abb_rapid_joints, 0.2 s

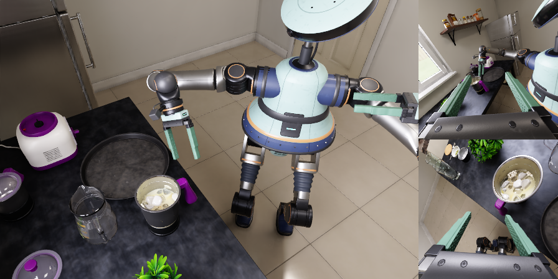R joints 69 80 -36 111 -78 88 54, 432 -330 251, 45 34 -83, -24 -84 -48, 80. L joints 77 40 -19 95 -47 84 -37, 363 117 477, -13 -98 -17, -95 17 -26, 80. Torso joints 249. Camera 1047 -121 956, -69 -15 -70, -21 98 0
T_ROB_R: MoveAbsJ [68.6,79.6,-36.3,111.0,-78.0,87.6,54.1], vmax, fine, tool0;
T_ROB_R: g_MoveTo 80.0;
T_ROB_L: MoveAbsJ [77.4,39.5,-18.9,95.2,-46.7,83.8,-37.3], vmax, fine, tool0;
T_ROB_L: g_MoveTo 80.0;
Set_torso [248.8];

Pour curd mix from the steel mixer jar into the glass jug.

T_ROB_R: MoveAbsJ [78.3,75.1,-47.4,112.4,-81.0,89.8,61.9], vmax, fine, tool0;
T_ROB_L: MoveAbsJ [77.4,39.4,-18.8,95.1,-46.7,83.9,-37.2], vmax, fine, tool0;
